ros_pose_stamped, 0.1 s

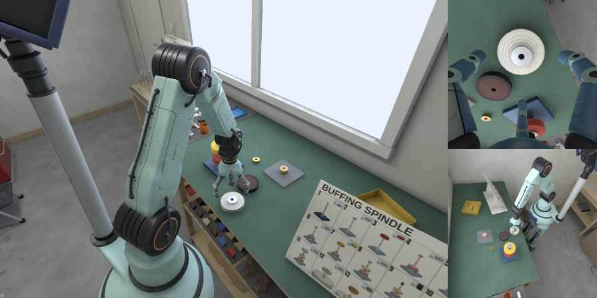R 373 61 89, 0 1 -100, -22 98 1, 115, tips 0 -66 147, 57 33 146, -57 33 147. Base. Camera -147 -400 824, 58 54 -61, 64 -76 -6
pose: {position: {x: 0.3732, y: 0.0607, z: 0.0894}, orientation: {x: 0.111, y: -0.994, z: -0.004, w: 0.001}}
gripper: {position: 0.1154}
thumb: {thumb_x: 0.0000, thumb_y: -0.0660, thumb_z: 0.1467}
index: {index_x: 0.0567, index_y: 0.0328, index_z: 0.1464}
middle: {middle_x: -0.0568, middle_y: 0.0328, middle_z: 0.1467}
base: {forward: 0.0000, left: 0.0000, turn_left: 0.000}

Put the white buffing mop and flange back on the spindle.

pose: {position: {x: 0.3672, y: 0.0539, z: 0.0634}, orientation: {x: 0.154, y: -0.988, z: 0.000, w: 0.003}}
gripper: {position: 0.1159}
thumb: {thumb_x: 0.0000, thumb_y: -0.0667, thumb_z: 0.1464}
index: {index_x: 0.0564, index_y: 0.0331, index_z: 0.1467}
middle: {middle_x: -0.0569, middle_y: 0.0322, middle_z: 0.1464}
base: {forward: -0.0001, left: 0.0002, turn_left: 0.000}
